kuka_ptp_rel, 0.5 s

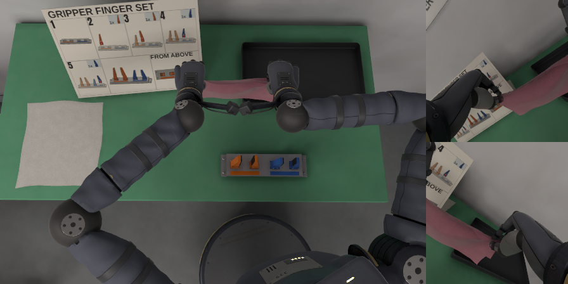R joints 103 36 -96 113 46 -92 94, 589 -136 194, 30 -9 -95, 91 -28 31, 0, tips 15 31 124, 17 47 124, 6 45 64, -10 42 57, -22 42 52. L joints 109 32 -106 99 55 -50 68, 648 55 193, 29 -9 -95, -91 29 -31, 0, tips 16 -40 125, 17 -55 126, 7 -45 64, -10 -43 57, -22 -41 52. Torso joints 594. Base. Camera 260 137 1040, 24 -8 -97, -30 -95 0

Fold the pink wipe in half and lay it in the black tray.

R: PTP_REL {A1 -2.36, A2 16.04, A3 -0.25, A4 1.17, A5 -6.97, A6 11.44, A7 -9.11}
R: GRIP(0.1)
L: PTP_REL {A1 -3.74, A2 -16.63, A3 1.76, A4 -12.19, A5 -6.95, A6 -2.18, A7 7.66}
L: GRIP(0.3)
